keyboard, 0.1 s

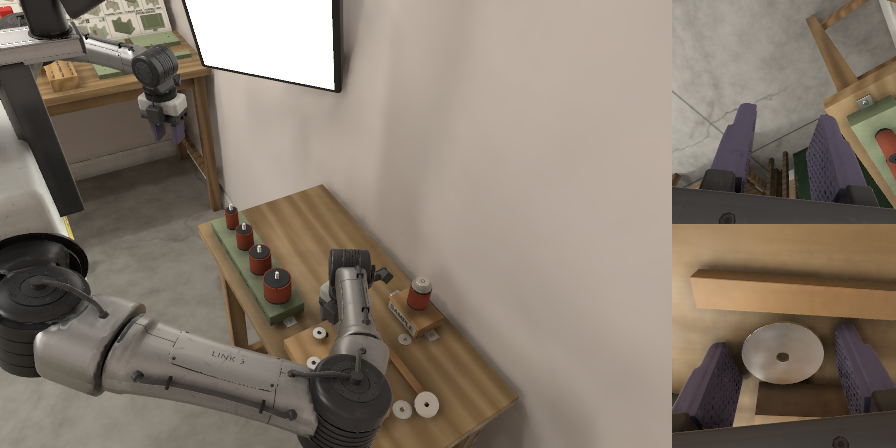R 62 830 598, 0 100 0, 72 0 -69, 69. L -366 653 1007, 0 100 0, 97 0 -24, 39. Base. Camera 842, 4 67 74, 100 -6 0

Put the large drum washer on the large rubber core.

R> x23
